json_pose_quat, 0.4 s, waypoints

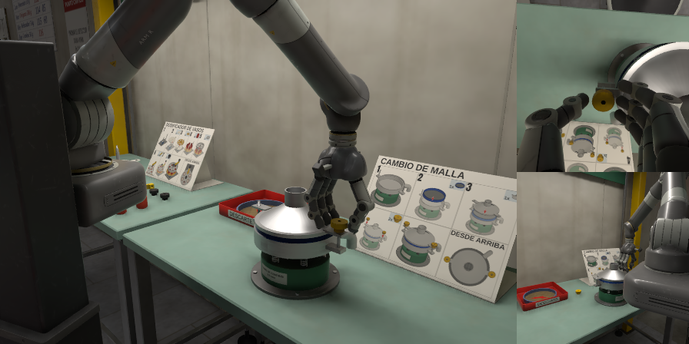R 345 -475 196, 0 0 -100, 38 92 0, 47, tips 0 -37 176, 30 33 178, 0 34 178, -30 33 178. Base. Camera -536 -652 542, 89 38 -25, 39 -92 -2
{"arm": {"position": [0.345, -0.475, 0.196], "rotation": [0.001, 0.196, 0.981, 0.000], "gripper": 0.047, "thumb": [0.000, -0.037, 0.176], "index": [0.030, 0.033, 0.178], "middle": [0.000, 0.034, 0.178], "ring": [-0.030, 0.033, 0.178]}, "base": [0.000, 0.000, 0.000]}

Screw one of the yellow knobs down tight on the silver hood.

{"arm": {"position": [0.344, -0.475, 0.196], "rotation": [0.001, -0.066, 0.998, 0.000], "gripper": 0.033, "thumb": [0.000, -0.029, 0.177], "index": [0.030, 0.026, 0.179], "middle": [0.000, 0.026, 0.178], "ring": [-0.030, 0.027, 0.179]}}
